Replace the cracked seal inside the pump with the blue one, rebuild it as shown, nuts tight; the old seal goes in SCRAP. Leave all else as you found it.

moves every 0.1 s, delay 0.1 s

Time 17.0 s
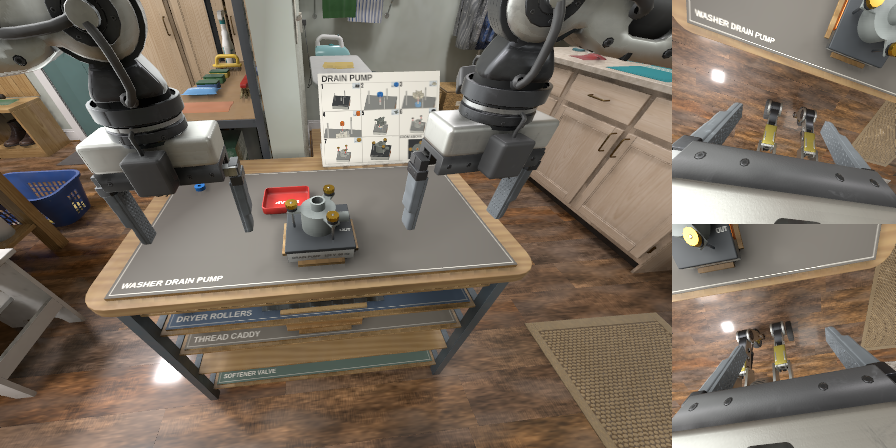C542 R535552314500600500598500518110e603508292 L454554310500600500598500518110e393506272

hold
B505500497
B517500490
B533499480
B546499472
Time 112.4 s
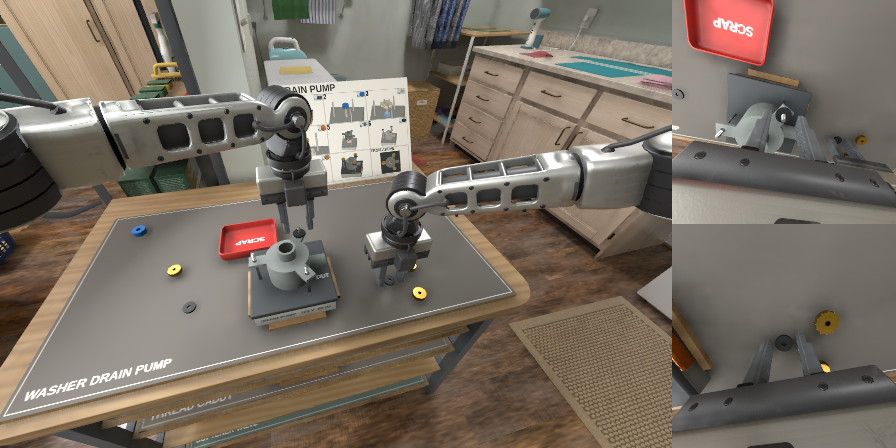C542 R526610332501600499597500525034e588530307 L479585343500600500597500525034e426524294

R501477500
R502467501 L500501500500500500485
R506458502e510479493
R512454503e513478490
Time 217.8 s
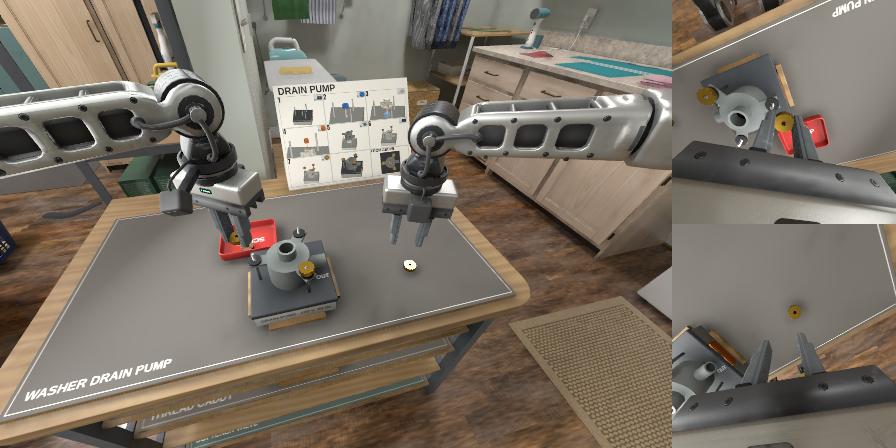C542 R534591338500600500600500502036e595522302 L459576326500600500402500518023e401521283

R510529504501482500500 L506514498500489500500
R505521502501492499500 L501513499
R501513500 L499510500
R499506500500500500500 L499506500
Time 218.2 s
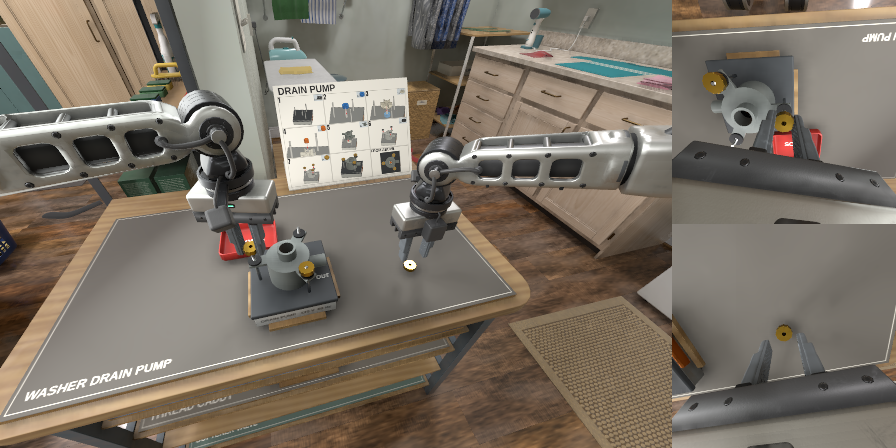C542 R538602340500600500597500526036e596527302 L461581325500600500400500504023e402524284

L500503500
hold
hold
hold
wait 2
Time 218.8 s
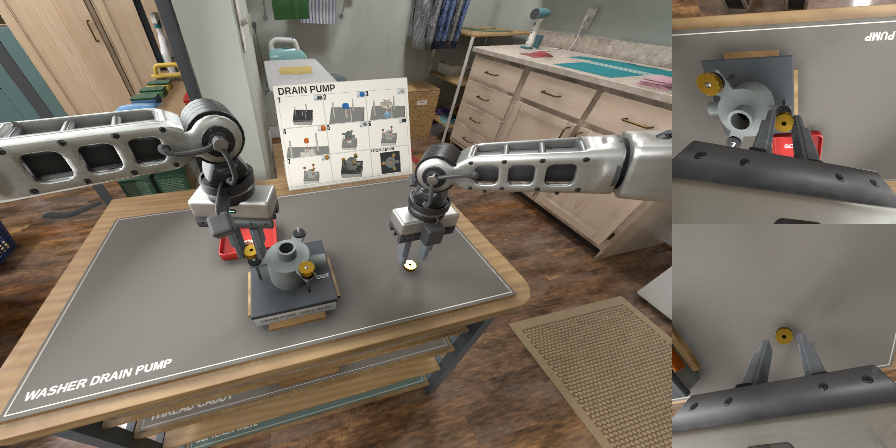C542 R538603340500600500597500525036e596527302 L461583325500600500400500504023e402524284

hold
R500504500 L500503500
R500510500 L500506500
R500515500e497504502 L500507500
R500516501e496503503 L500505500500503500500
R500512500 L500502501500521500500
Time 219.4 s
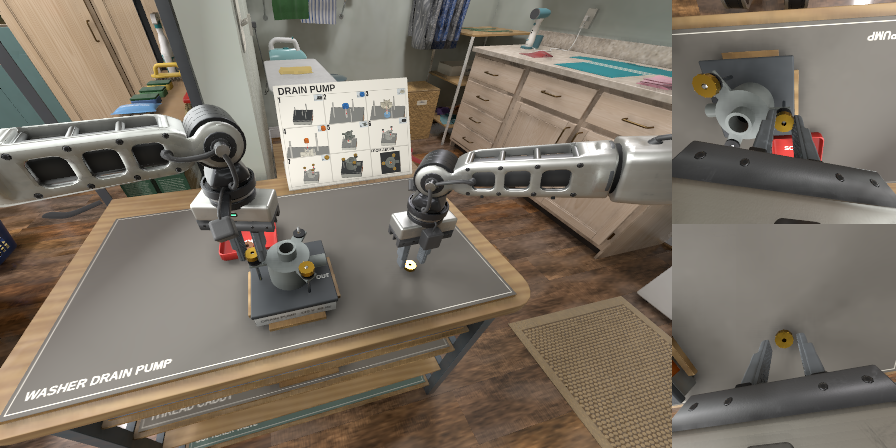C542 R538608340500600500597500525036e594528303 L461585325500600500400500504023e402525284

R500508500 L500502501500540500500
L500502501500549500500
R500501501500500500464 L500502501500551500500
L500502501500551500500
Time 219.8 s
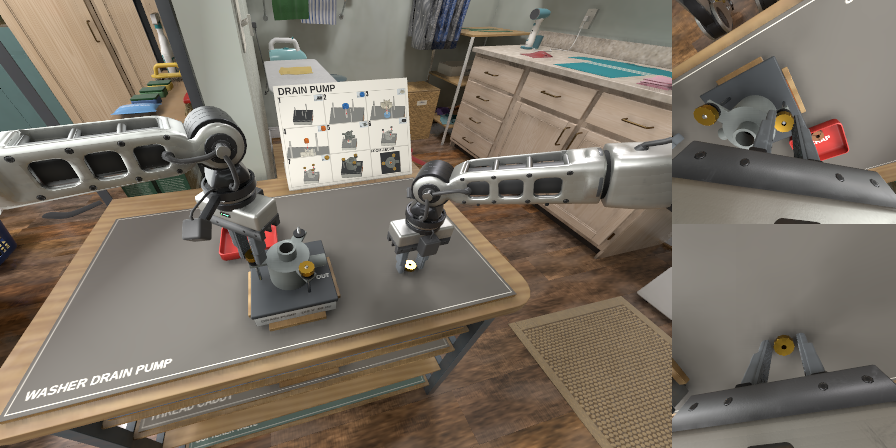C542 R538610340500600500597500525036e594529303 L461585325500600500419500558023e402526284

L500502501500551500500e500500500
R500500500 L500502501500551500500
L500502501500551500500
R500496500 L500502501500551500500
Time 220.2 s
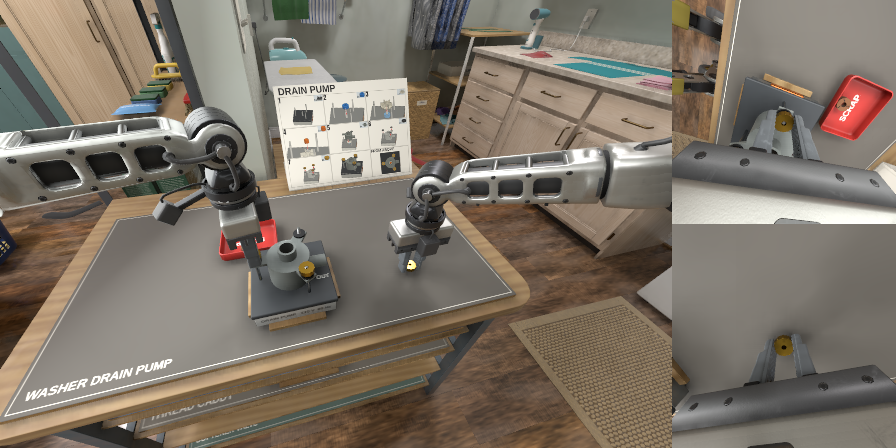C542 R538611340500600500597500525023e594529303 L461585325500600500480500598023e402526284

R500491500 L500502500500551500500
R500486500 L500502500500552500500
R500485500 L500502500500552500500
R500488500 L500502500500551500500e499498499
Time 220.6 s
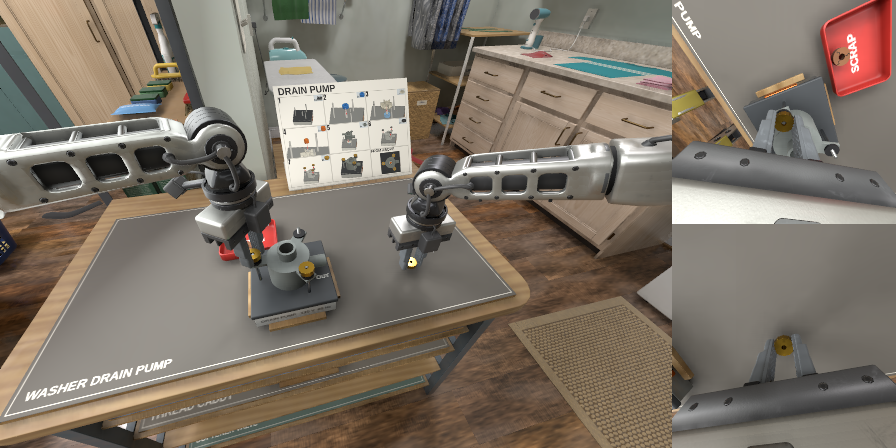C542 R538606340500600500597500525023e595527303 L461585325500600500553500585023e402527284

R500493500 L500502500500551500500
R500497500 L500502500500551500500
L500502500500551500500
L500502500500552500500
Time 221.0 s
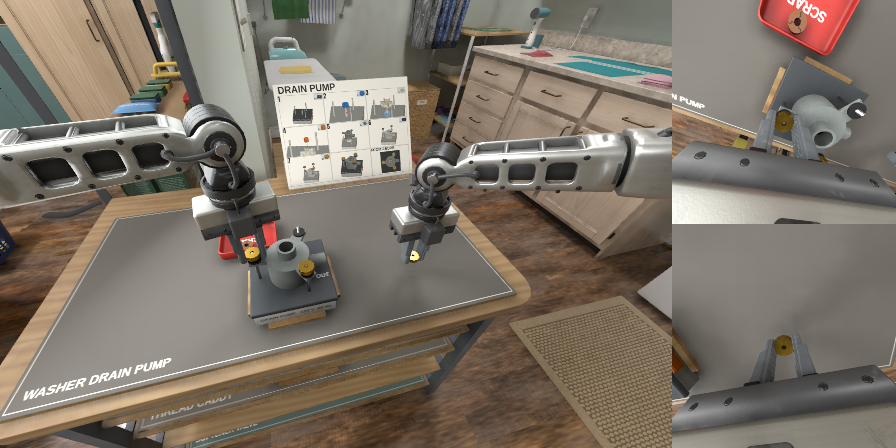C542 R538603340500600500597500525023e595526302 L461584325500600500597500525023e402526284

L500502500500552500500
L500502500500551500500
L500502500500547500500
L500502500500530500500
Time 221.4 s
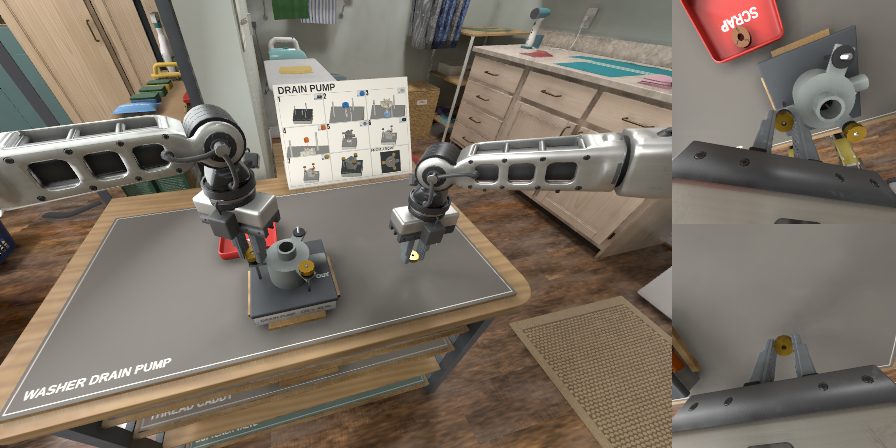C542 R538603340500600500597500525023e595526302 L461584325500600500588500452023e402527284

L500502500500512500500
hold
hold
hold
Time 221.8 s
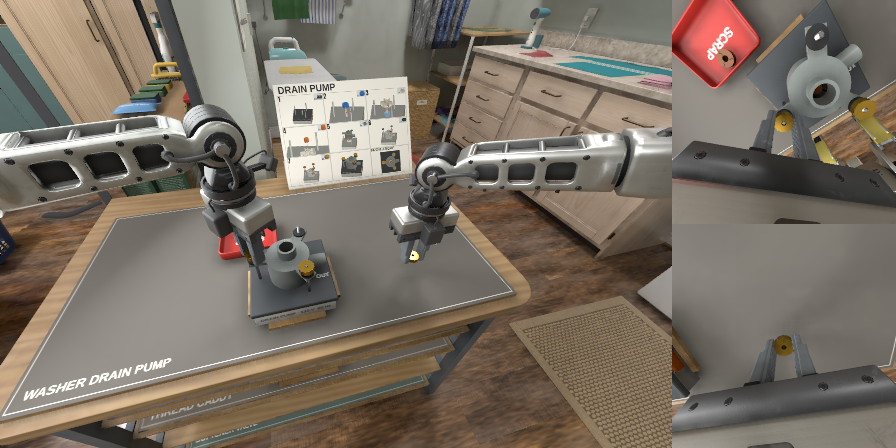C542 R538603340500600500597500525023e595526302 L461584325500600500578500437023e402527284

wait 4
L500502500500498500510
L500502500500492500500
L500502500500474500500
L500500500500455500500e500497500
L500499500500447500500
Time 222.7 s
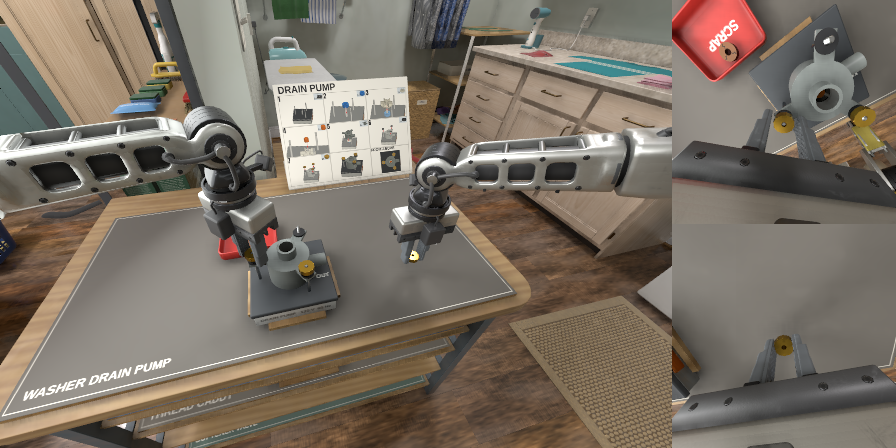C542 R538603340500600500597500525023e595526302 L461585325500600500592500460033e402527284

L500499500500445500500
L500500500500445500500
L500499500500445500500
L500499500500445500500e500498500
